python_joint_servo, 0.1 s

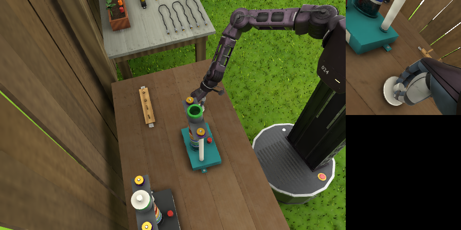R joints 69 57 -114 85 27 -24 77, 513 -309 27, 0 0 -100, 100 3 0, 13, tips 12 24 104, 20 49 105, 6 49 105, -8 34 55, -18 33 50. Torso joints 693. Base. Camera 826 369 1099, -13 -54 -83, -91 39 -10
arm.servo_j([1.202, 0.994, -1.991, 1.479, 0.469, -0.423, 1.345])
arm.gripper.move(0.013)
arm.move_thumb(0.012, 0.024, 0.104)
arm.move_index(0.020, 0.049, 0.105)
arm.move_middle(0.006, 0.049, 0.105)
arm.move_ring(-0.008, 0.034, 0.055)
arm.move_little(-0.018, 0.033, 0.050)
torso.move(0.693)
base.move(0.000, 0.000, 0.000)

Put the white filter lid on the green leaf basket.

arm.gripper.move(0.000)
arm.move_thumb(0.013, 0.034, 0.102)
arm.move_index(0.019, 0.044, 0.104)
arm.move_middle(0.006, 0.047, 0.104)
arm.move_ring(-0.008, 0.034, 0.052)
arm.move_little(-0.017, 0.033, 0.048)
